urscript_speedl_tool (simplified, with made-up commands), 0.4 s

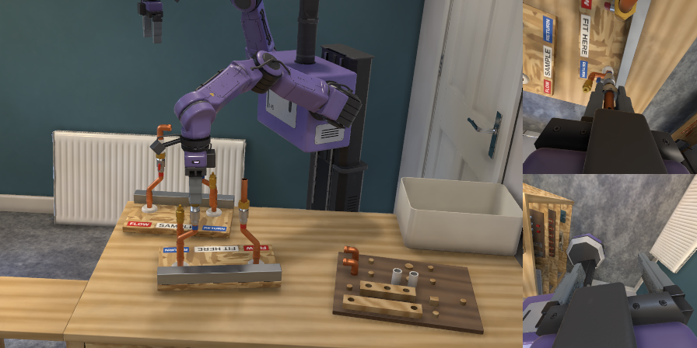R -356 456 2159, 0 100 0, -46 0 89, 94. L -127 653 1328, 1 100 0, 12 0 -99, 24. Base. Camera 878, 2 41 91, 100 -4 0

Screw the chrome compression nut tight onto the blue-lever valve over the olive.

right: speedl(in_tool([0.000, 0.000, 0.000, 0.00, 0.00, 0.00]), a=5)
right: rq_move(0)
left: speedl(in_tool([-0.002, 0.000, 0.016, 0.00, 0.00, 0.00]), a=5)
left: rq_move(254)
set_base([0.000, 0.000, 0.000])
